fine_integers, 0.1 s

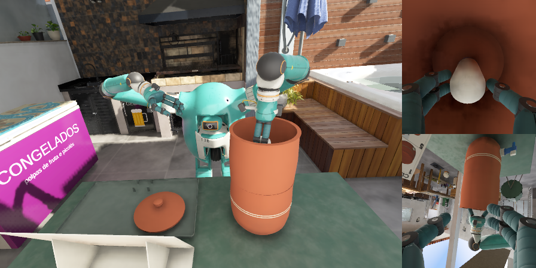R 412 -132 397, 52 74 -42, -85 51 -16, 55, tips 0 -37 145, 12 35 147, -12 35 147. L 547 173 320, -2 -3 -100, -92 38 0, 53, tips 0 36 145, 12 -35 147, -12 -35 147. Base. Camera 1105 41 639, -89 -10 -44, -7 99 -8
41235,-13167,39697,-10968,17235,4911,5504,0,-3675,14525,1152,3537,14669,-1151,3541,14657,54659,17305,31985,17313,-25885,206,5307,0,3560,14539,1152,-3464,14671,-1152,-3450,14663,0,0,0

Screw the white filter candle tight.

41238,-13182,39652,-10969,17242,4912,5550,0,-3705,14528,1152,3554,14669,-1152,3559,14657,54604,17169,31944,23165,-20892,162,5351,0,3499,14543,1152,-3537,14677,-1151,-3486,14668,-14,-15,3
